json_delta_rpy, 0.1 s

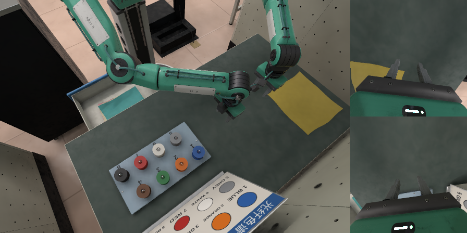R 699 16 920, 1 0 -100, 100 0 1, 48. L 698 230 920, 0 0 -100, -100 -1 0, 49. Base. Camera 865 -326 1610, -36 22 -91, 56 83 -2

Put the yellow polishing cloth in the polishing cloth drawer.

{"base": {"forward": 11.4, "left": 27.6, "turn_left": 0.0}}
